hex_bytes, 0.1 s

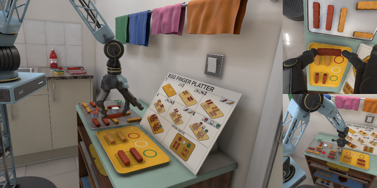R -104 322 834, 2 100 1, 85 -2 53, 73, tips 0 -49 176, 30 121 160, 0 47 178, -30 122 159. Camera 1277, 1 27 96, 100 -5 0

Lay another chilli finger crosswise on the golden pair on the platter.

74E7B68498077FC8558A3800800800800800800800800800800800800
